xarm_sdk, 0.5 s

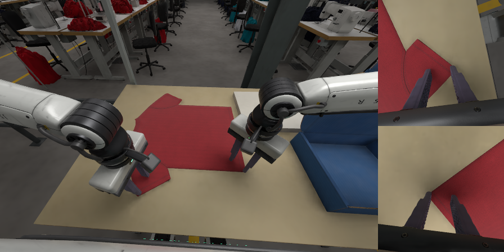R 357 -153 846, 0 0 -100, 71 70 0, 42. L 277 154 849, 0 1 -100, -98 20 0, 42. Base. Head 3 49. Camera 148 4 1258, 66 3 -75, 5 -100 0
right.set_servo_cartesian([357.4, -153.3, 846.0, -179.7, 0.0, 134.4])
right.set_gripper_position(281)
left.set_servo_cartesian([277.0, 154.4, 848.9, 180.0, 0.3, -101.3])
left.set_gripper_position(276)
base.move(0.0, 0.0, 0.0)
head.move(2.9, 48.7)

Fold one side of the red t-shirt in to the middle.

right.set_servo_cartesian([357.4, -153.6, 834.2, -179.8, 0.0, 134.4])
left.set_servo_cartesian([276.9, 153.7, 834.6, 180.1, 0.2, -101.4])
base.move(-0.2, 0.0, 0.0)
head.move(3.0, 48.7)
